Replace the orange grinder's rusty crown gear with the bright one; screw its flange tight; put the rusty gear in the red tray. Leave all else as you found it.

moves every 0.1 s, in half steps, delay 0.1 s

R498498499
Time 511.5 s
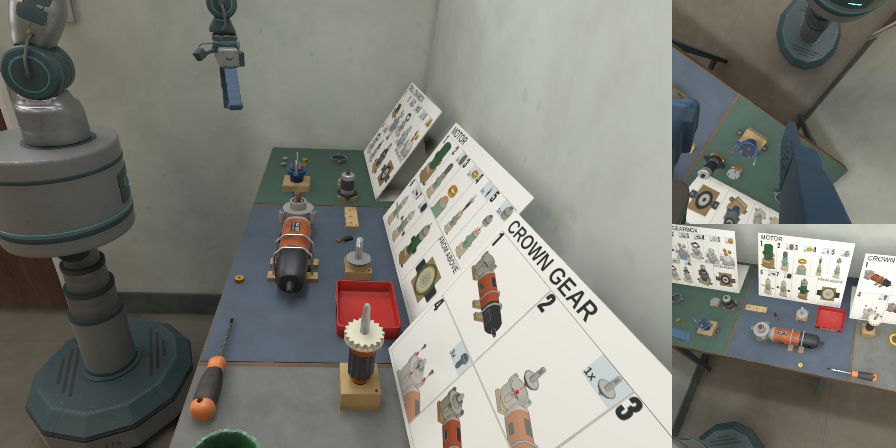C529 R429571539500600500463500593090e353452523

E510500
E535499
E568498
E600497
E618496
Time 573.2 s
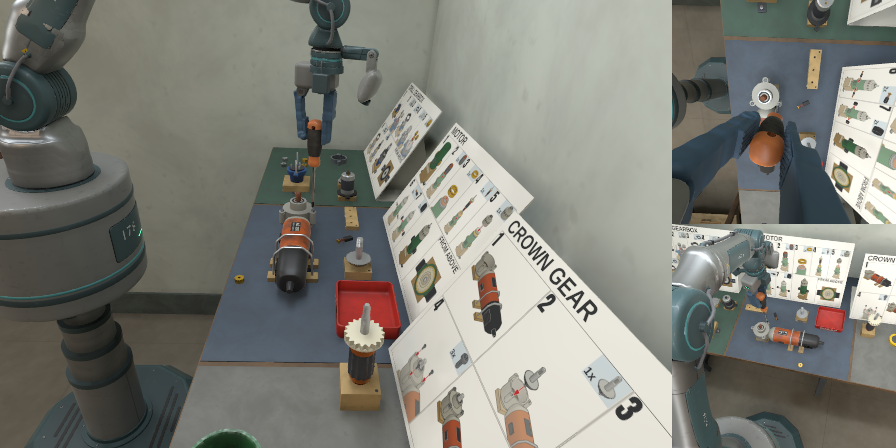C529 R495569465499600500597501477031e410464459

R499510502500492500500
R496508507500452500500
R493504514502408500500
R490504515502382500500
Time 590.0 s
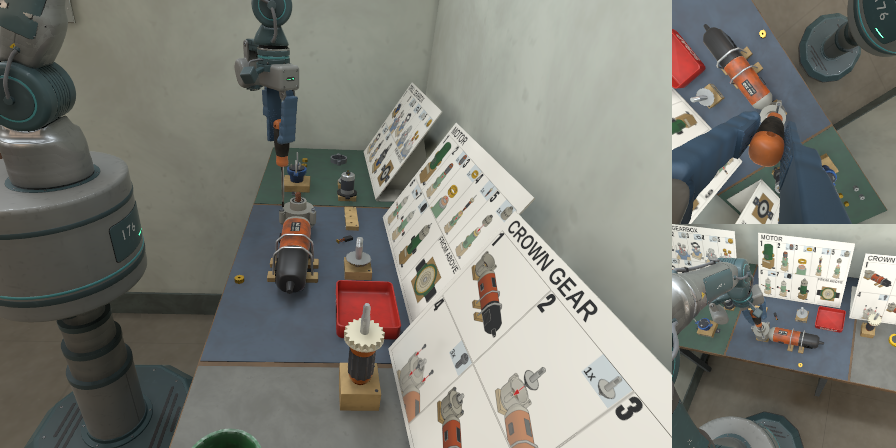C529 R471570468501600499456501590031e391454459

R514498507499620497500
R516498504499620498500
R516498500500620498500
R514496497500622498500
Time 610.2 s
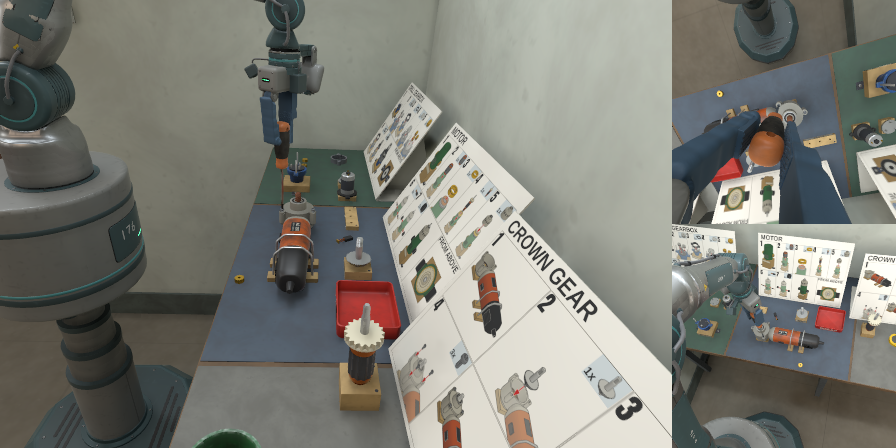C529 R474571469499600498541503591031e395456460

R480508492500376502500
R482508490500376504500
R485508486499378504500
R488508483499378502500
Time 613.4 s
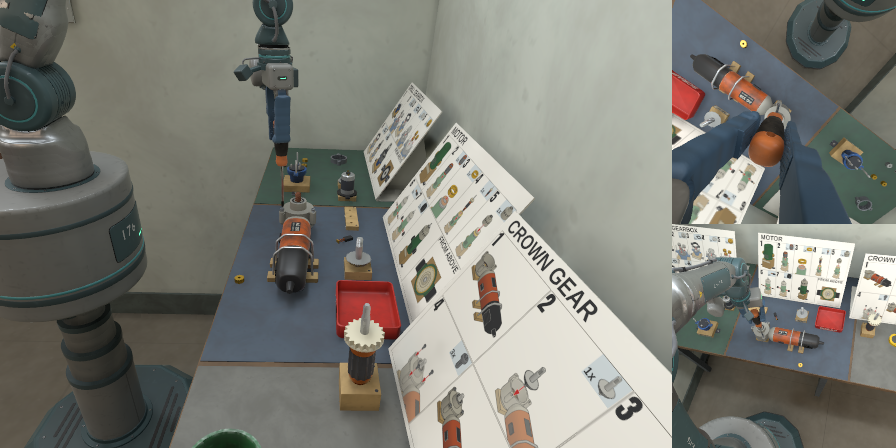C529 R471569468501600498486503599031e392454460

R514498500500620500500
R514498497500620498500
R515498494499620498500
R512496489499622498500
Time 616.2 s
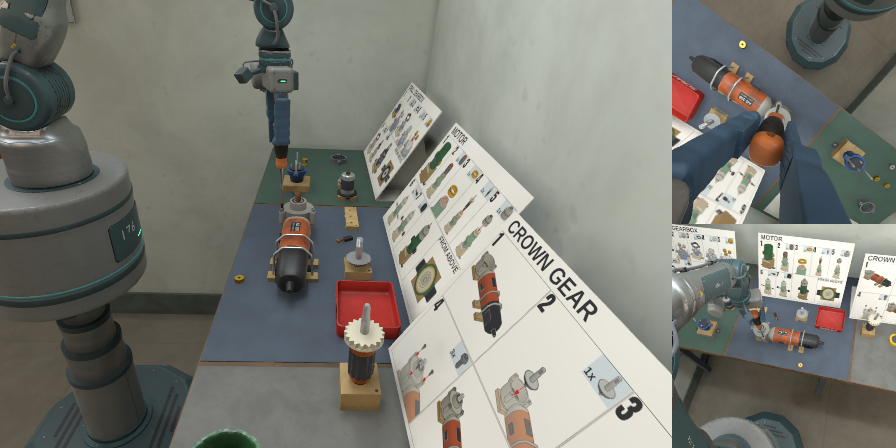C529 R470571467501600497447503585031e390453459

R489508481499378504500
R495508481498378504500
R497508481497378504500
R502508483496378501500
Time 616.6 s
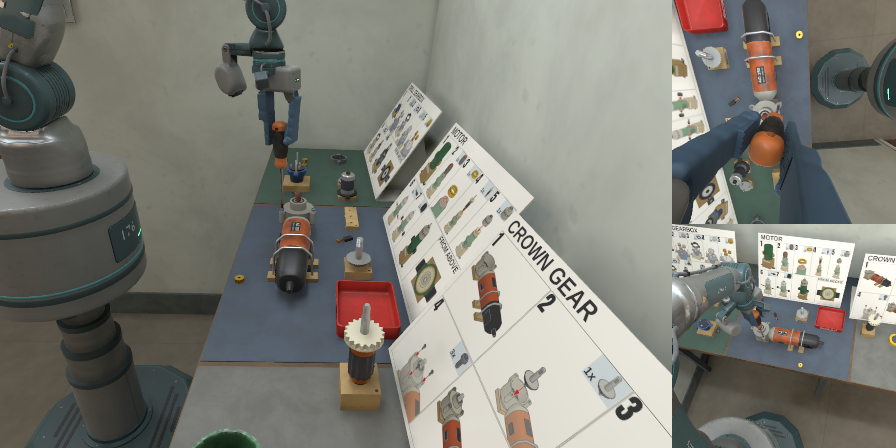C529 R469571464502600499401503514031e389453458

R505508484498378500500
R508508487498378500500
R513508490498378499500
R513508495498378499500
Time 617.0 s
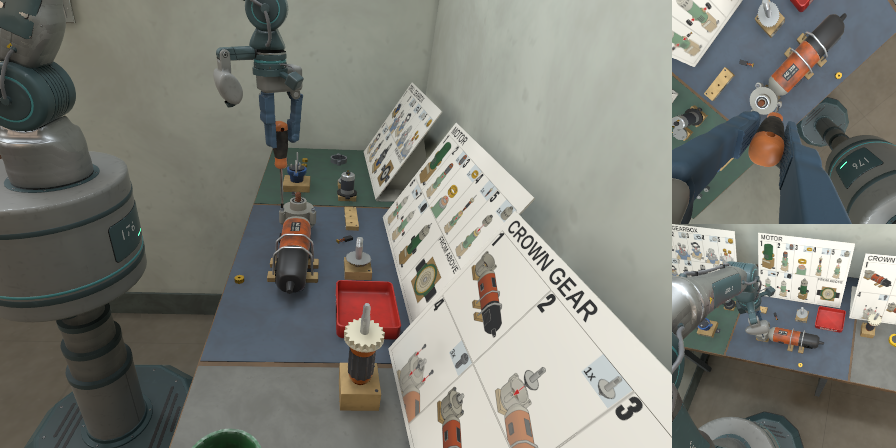C529 R470571461502600500425502434031e391454457

R514506498499386499500
R509498499501426497500
R503488501501470497500
R498486500
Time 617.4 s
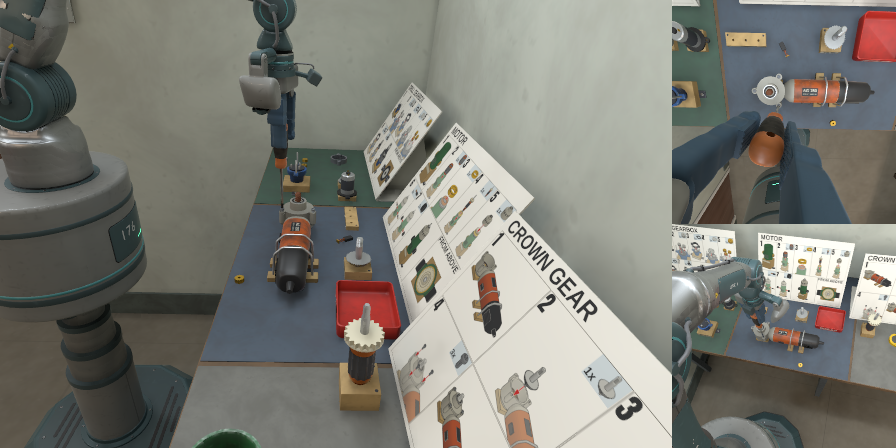C529 R473571460501600501480501402031e392454456

R496488501500506498500
R490496500500548498500
R484498503500592500500
R480498504500616500500
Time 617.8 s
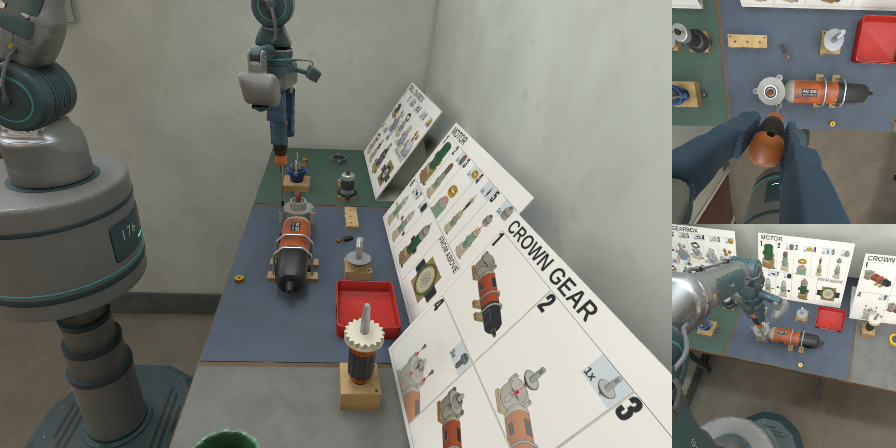C529 R473569460503600501468502405031e391454456

R483496507501620502500
R485496511501620501500
R488498514502620501500
R490498518502620501500
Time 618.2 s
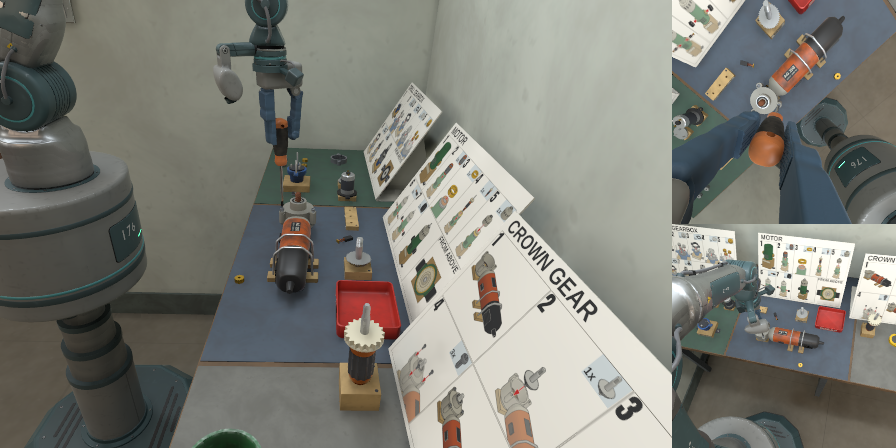C529 R469569462502600499404502471031e388453457

R493498517502620500500
R498498516502620500500
R502498516501620498500
R505498515501620497500
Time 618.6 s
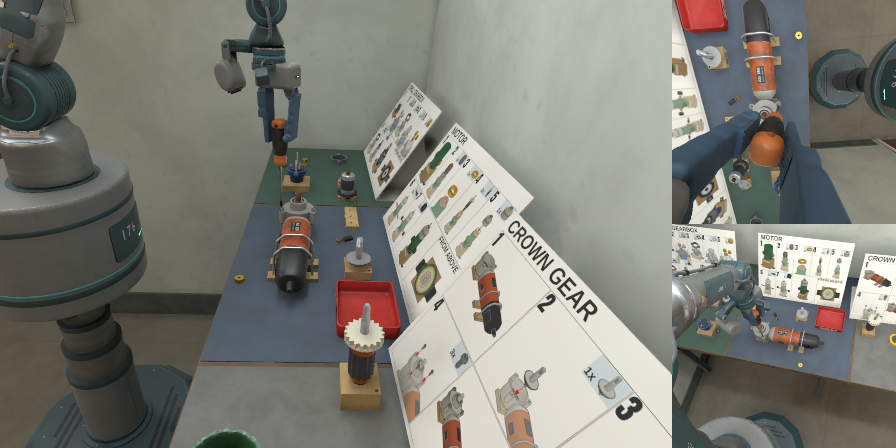C529 R469569465502600499410502544031e389453458

R507496515502622499500
R511496512501622498500
R514498507501620498500
R514498503500620498500
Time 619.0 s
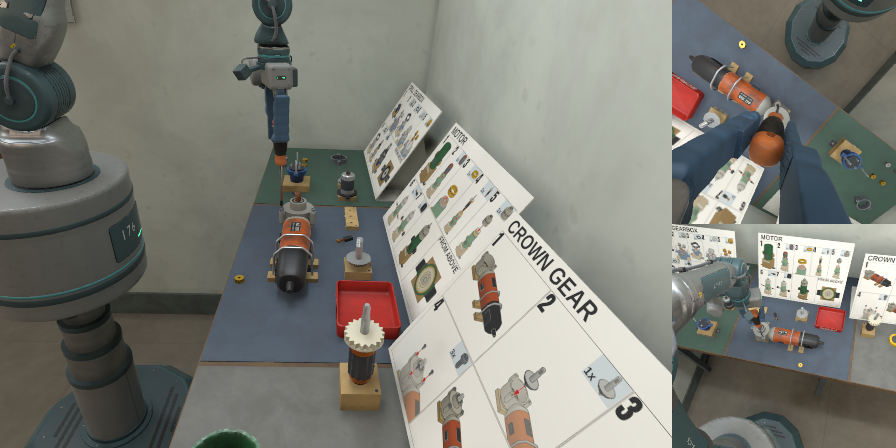C529 R471569469501600498486502599031e391454460

R514498500500622500500
R516496497500622500500
R515498494499620498500
R512498489499620498500
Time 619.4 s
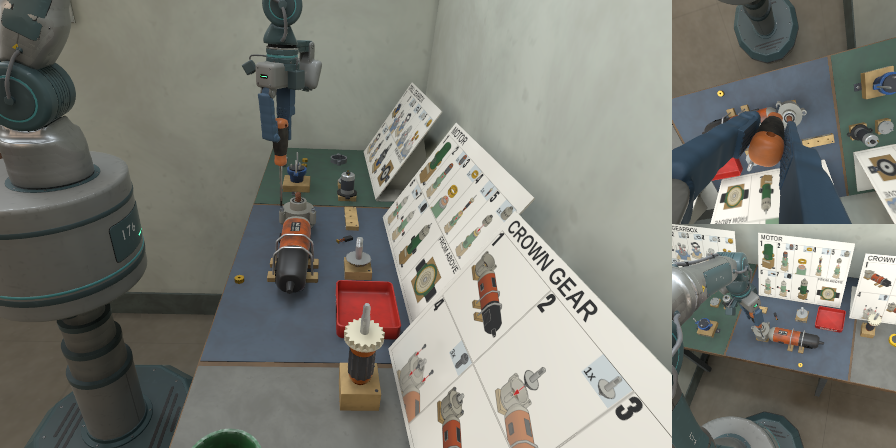C529 R475569469499600498567502574031e395455460

R508496485499620499500
R506496485498622499500
R503496484498614499500
R501498490500572500500
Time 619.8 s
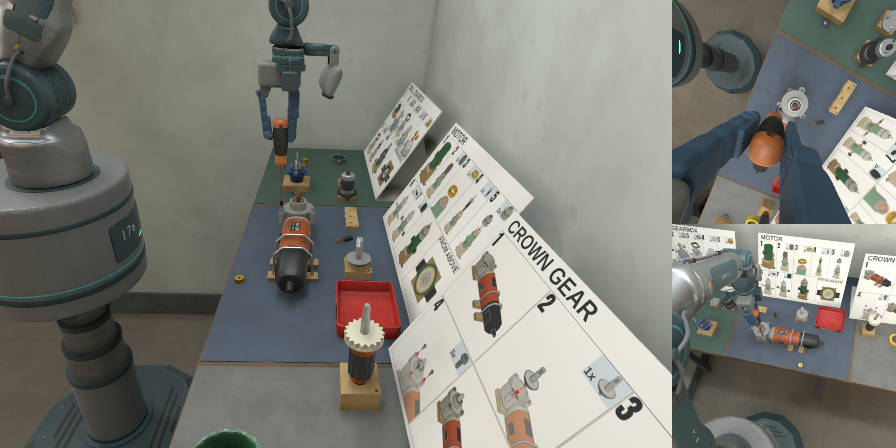C529 R476569466498600499600502508031e396456459

R500498496500528500500
hold
hold
R498502499500500500500
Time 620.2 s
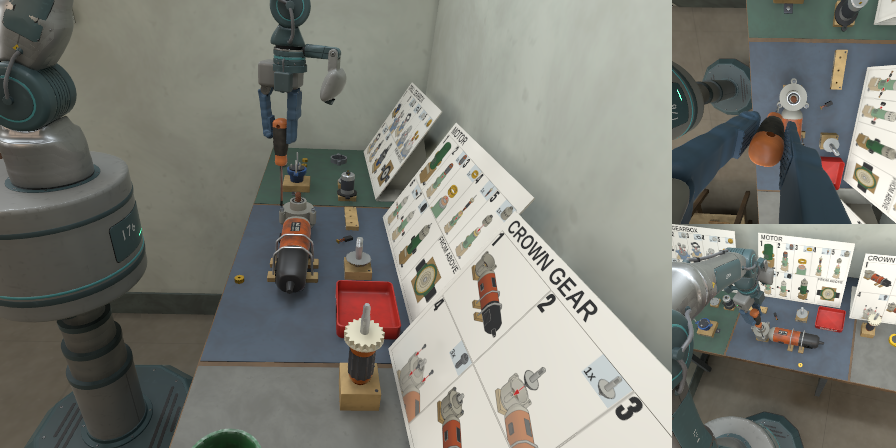C529 R477569465498600499597502476031e397456459

R500506498
R500510498
R498508500500492500500
R496506507500452502500
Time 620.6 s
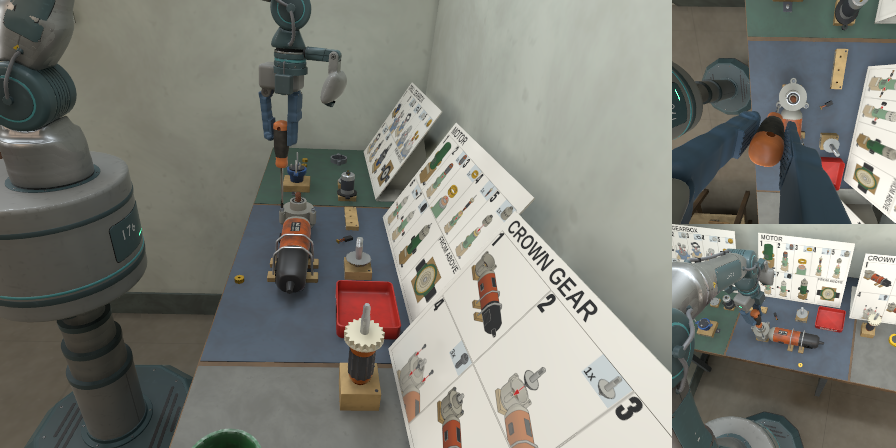C529 R477571465498600499597502476031e398457459

R493508514502408501500
R490508515502384502500
R485508515502378500500
R482508511502378501500
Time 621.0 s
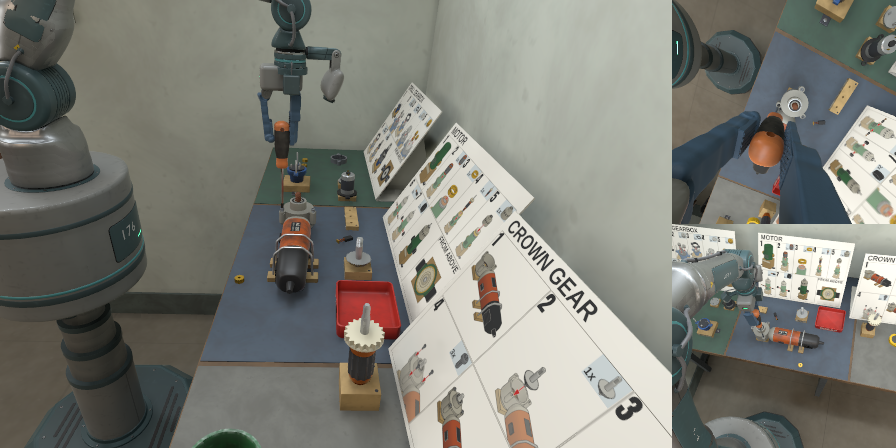C529 R476571467498600498592502538031e397456460

R480508507504378502500
R480508504502378504500
R478508501502378503500
R479508496502378504500
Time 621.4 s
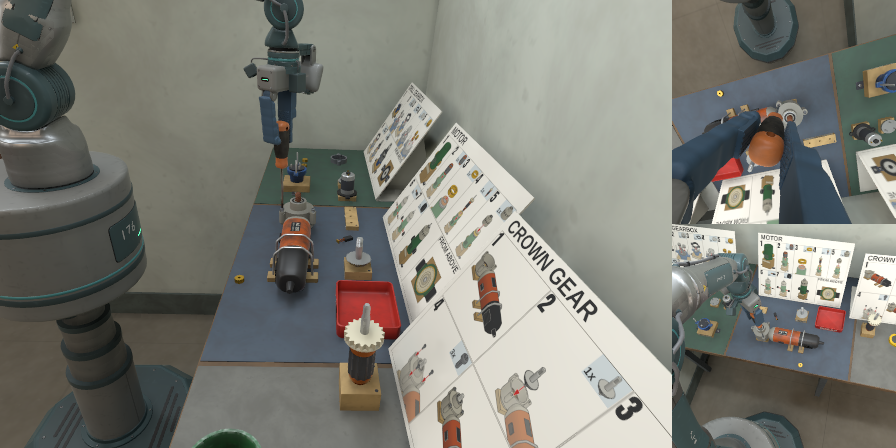C529 R473571469500600497531503595031e394455460

R480508494501376504500
R482508490500376504500
R484508488499378504500
R487508485499378502500
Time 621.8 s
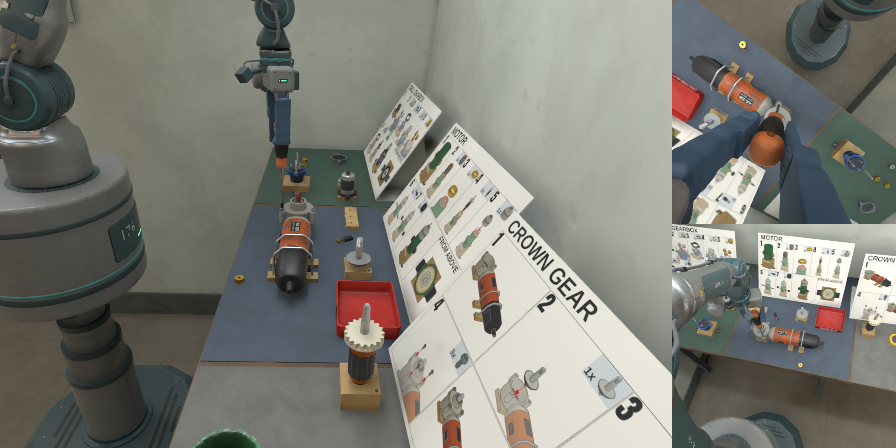C529 R470571467501600497447503585031e391454459

R491508483499378502500
R495508481498378501500
R499508480498378501500
R504508483498378499500
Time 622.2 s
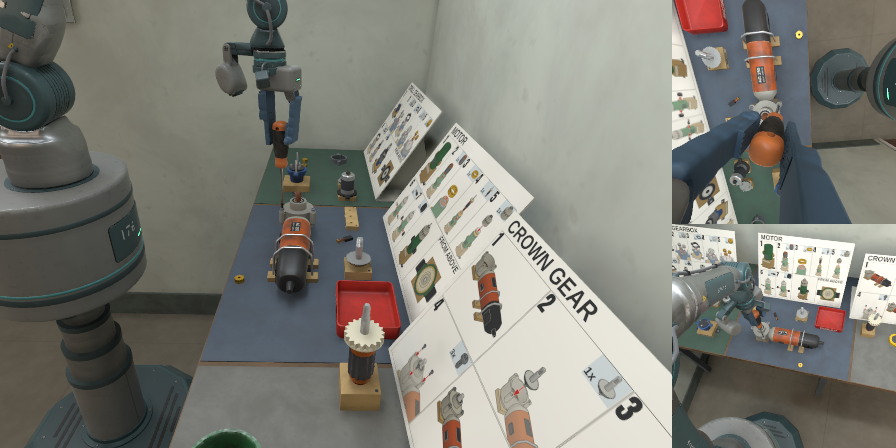C529 R469571465502600499403502525031e390453458

R507508484498378498500
R510508488498378498500
R513508490499378497500
R513508495498378496500
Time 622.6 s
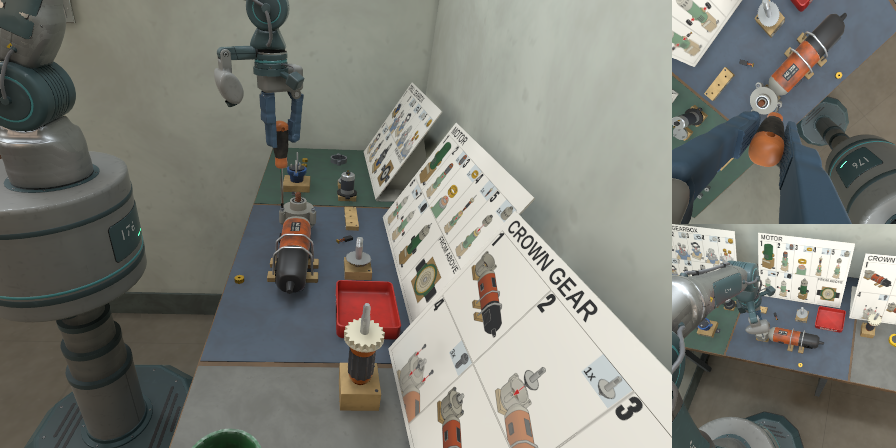C529 R471571461502600501425502434031e391454457

R514506498499386496500
R510496501500426496500
R504488501501470497500
R500486502
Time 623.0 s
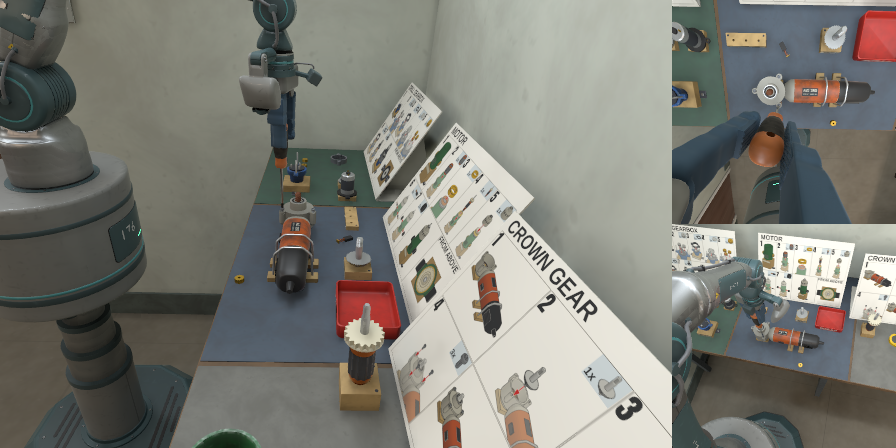C529 R473571460501600501478502402031e393454456

R496488501501506496500
R488494502502544500500
R483494506503586505500
R478496511502610506500
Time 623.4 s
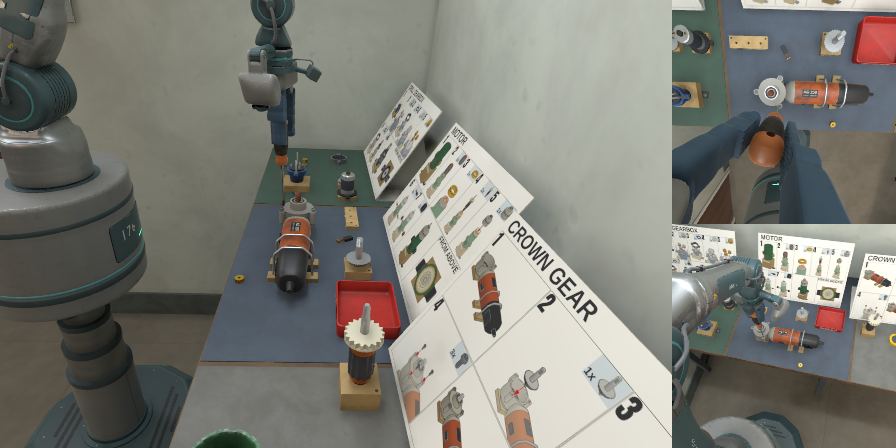C529 R473569461503600502469503405031e391454456

R477496517499614503500
R480496525500612500500
R482494529500612500500
R487496536502614501500
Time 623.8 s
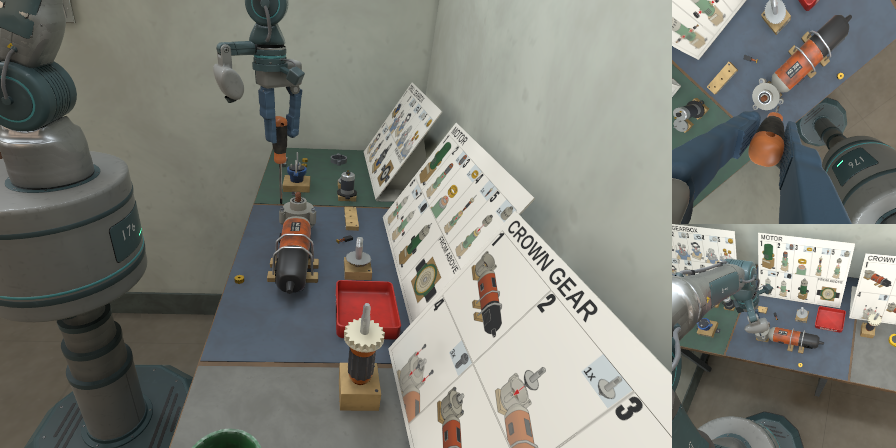C529 R469569464502600501410503456031e388452457

R492498539502614501500
R498498542502614500500
R505498544500614500500
R513498542500614500500
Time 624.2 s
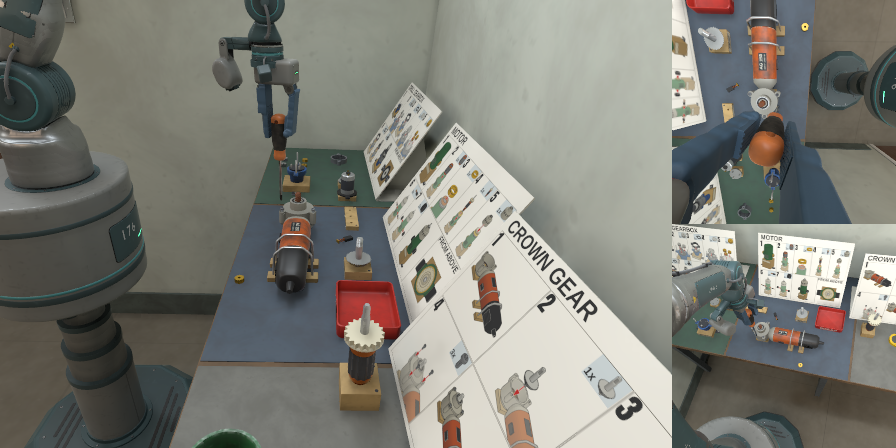C529 R467569472503600500406503535031e387452460

R520500539500614500500
R525498534501614499500
R530498530501614498500
R532500522501614498500
